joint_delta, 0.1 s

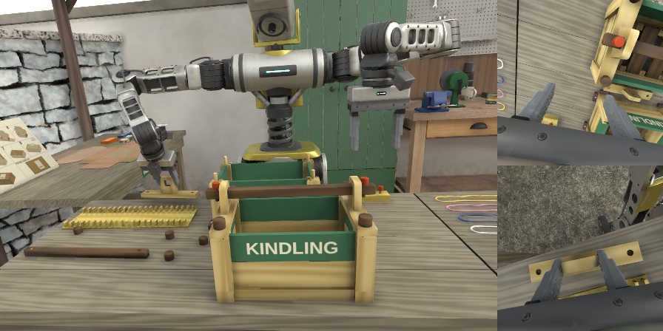R joints 88 89 -119 120 -89 86 36, 195 -380 83, -47 4 -88, 10 100 0, 50. L joints 104 41 -100 90 -80 90 -131, 488 201 258, 0 0 -100, 2 -100 0, 73. Torso joints 457. Base. Camera 1173 2 433, -95 -10 -30, -9 99 -7

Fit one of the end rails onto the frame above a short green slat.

R545532567560558557630490 B500500500
